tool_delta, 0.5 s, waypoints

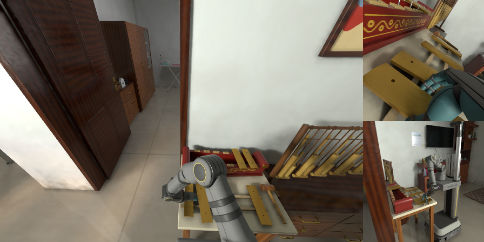R 47 792 361, 2 97 25, 100 -1 -5, 47, tips 12 8 104, 18 68 105, 4 68 105. Base. Camera 817, 0 55 84, 100 0 0

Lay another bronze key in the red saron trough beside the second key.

R541510387500500500485t504538489i499476494m500486496 B500499500
